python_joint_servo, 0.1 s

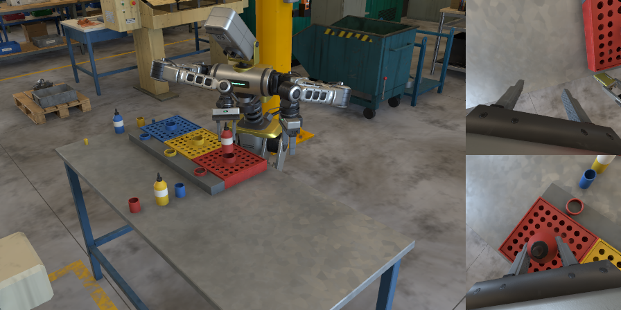R joints 110 9 -98 113 -100 73 -98, 378 74 149, 41 20 -89, 43 -90 0, 48. L joints 102 62 -83 89 -85 108 -26, 453 366 202, 0 0 -100, -81 -58 0, 75. Torso joints 373. Base. Camera 1752 808 904, -78 -40 -47, -44 90 -4
right.servo_j([1.920, 0.155, -1.702, 1.976, -1.753, 1.278, -1.702])
right.gripper.move(0.048)
left.servo_j([1.773, 1.086, -1.441, 1.555, -1.478, 1.882, -0.457])
left.gripper.move(0.075)
torso.move(0.373)
base.move(0.000, 0.000, 0.000)

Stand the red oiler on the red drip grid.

right.servo_j([1.893, 0.138, -1.731, 1.979, -1.799, 1.261, -1.672])
right.gripper.move(0.042)
left.servo_j([1.773, 1.087, -1.441, 1.556, -1.477, 1.881, -0.457])
